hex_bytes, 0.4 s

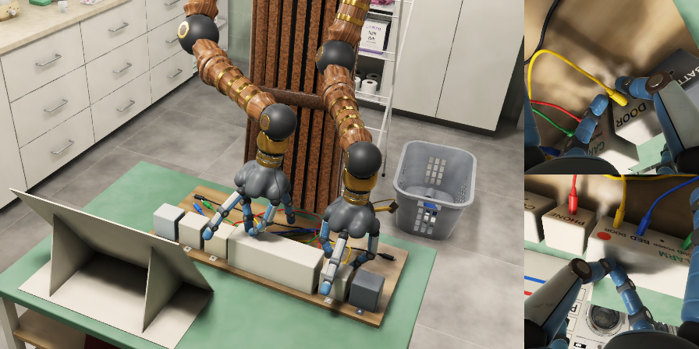R 15 880 1111, -18 98 -11, 56 0 -83, 0, tips 0 -6 179, 125 0 173, 0 9 178, -124 0 173. L 244 946 1072, -4 100 -9, 90 0 -43, 21, tips 0 20 179, 145 0 158, 1 -20 179, -144 0 159. Camera 1854, 3 55 84, 100 -5 0

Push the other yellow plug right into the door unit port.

8037FD7FD800800800FFF8008008008008008008008008008008008008588007ED7EA7B87F8E5180080080081C8007E48008008007F98007F1
